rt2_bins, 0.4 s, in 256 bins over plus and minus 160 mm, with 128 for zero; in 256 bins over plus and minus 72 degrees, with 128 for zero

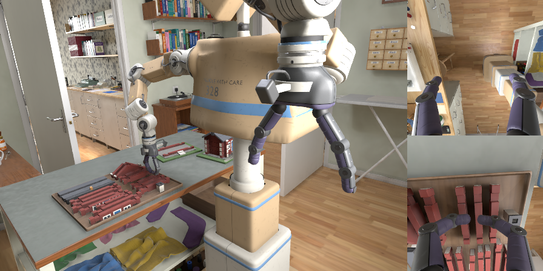R 138 -414 49, 1 1 -100, 11 99 1, 11, tips 0 -16 129, 0 11 128. L 408 391 398, 0 0 -100, 0 -100 0, 126, tips 0 75 146, 0 -74 147. Base. Camera 769 570 575, -67 -68 -30, -70 71 -5

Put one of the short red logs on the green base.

0 137 135 124 128 128 134 223 128 128 128 128 132 130 128 128 128 128 128 128 0 128 128 128 128 128 128 128 128 128
